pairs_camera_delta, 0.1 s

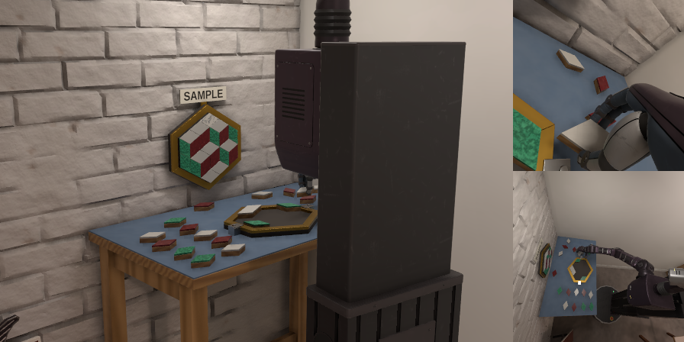R 143 50 1788, -2 95 30, -20 -29 93, 32, tips 13 17 104, 20 61 106, 6 61 105, -8 34 50, -18 34 45. Base. Camera 494, 0 -98 -21

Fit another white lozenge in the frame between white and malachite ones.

position x=-48 y=+5 z=-24 rotation rx=+0.9 ry=-0.6 rz=+0.4 grip=-15 thumb thumb_x=+1 thumb_y=+6 thumb_z=-1 index index_x=-1 index_y=-2 index_z=-1 middle middle_x=+0 middle_y=-3 middle_z=-1 ring ring_x=+0 ring_y=+0 ring_z=+0 little little_x=+0 little_y=+0 little_z=+0 | base forward=+0 left=+0 turn_left=+0.0
